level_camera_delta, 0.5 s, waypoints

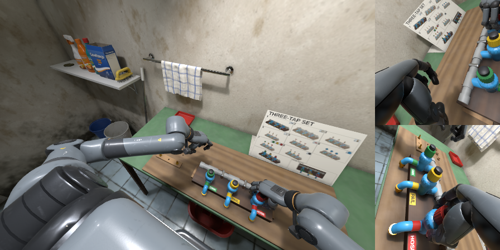R 306 596 166, 1 100 1, -50 0 86, 36, tips 17 20 123, 26 73 124, 6 72 124, -13 41 58. L 58 522 360, 0 100 1, -90 0 -43, 22, tips 17 -20 108, 26 -73 109, 6 -44 75, -13 -40 66. Base. Camera 701, 0 69 72, 100 0 0

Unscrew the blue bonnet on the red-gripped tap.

R499498502500383499485t501518496i499490498m500492498r500501499 L499500500500500500499t500500500i500500500m500500500r500500500 B500500500
